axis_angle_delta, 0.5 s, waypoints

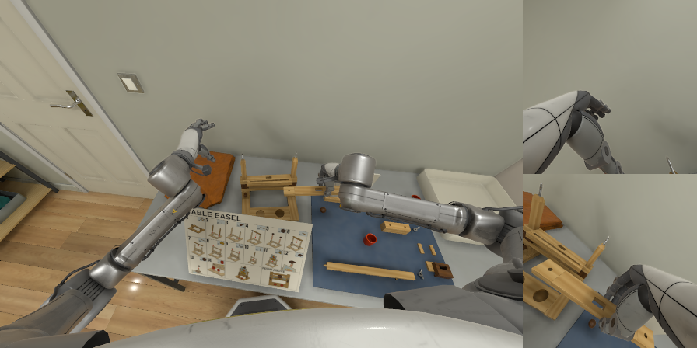R 500 -284 234, -10 -3 -99, 99 -11 -10, 29, tips 15 28 134, 25 72 135, 6 72 134, -11 47 60. L 652 111 362, 59 -36 -72, -78 -6 -62, 104, tips 9 10 133, 25 -112 135, 6 -113 135, -11 -113 131. Base. Camera 130 -9 825, 62 -6 -78, -11 -99 0

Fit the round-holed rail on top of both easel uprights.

right position: 13.7 12.8 7.3; rotation: 0.42 0.80 0.43 3.3; gripper: 1.4; thumb: 0.0 2.3 -0.7; index: -0.1 -1.1 -0.3; middle: 0.0 -1.1 -0.4; ring: 0.0 0.0 0.0
left position: 0.0 0.1 0.0; rotation: -0.61 -0.41 -0.68 0.1; middle: 0.0 0.0 0.0
base: 0.0 0.0 0.0
